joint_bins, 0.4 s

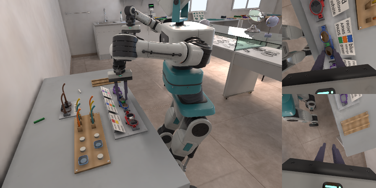R joints 101 82 -71 122 -72 114 -33, 319 -369 220, 0 0 -100, 97 -23 0, 28. L joints 103 19 -112 107 -82 70 3, 394 46 36, 0 0 -100, 99 16 0, 36. Torso joints 368. Base. Camera 318 915 534, -4 -88 -48, -100 6 -3

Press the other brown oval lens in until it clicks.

128 128 128 128 128 128 128 56 130 129 130 128 131 130 127 35 128 128 128 128
